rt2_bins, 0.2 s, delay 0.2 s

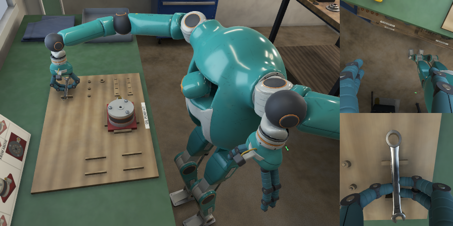R 567 -404 30, 0 1 -100, 97 -24 -1, 8, tips 0 -13 128, 12 12 130, -12 12 130. L 233 399 265, 1 0 -100, 0 -100 0, 126, tips 0 75 145, 12 -74 147, -12 -74 147. Base. Camera 602 619 822, -36 -62 -69, -90 43 7

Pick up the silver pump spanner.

0 128 128 129 128 128 128 255 128 128 128 128 128 128 128 128 128 128 128 128 128 128 128 0 128 128 128 128 128 128 128 128 128 128 128 128
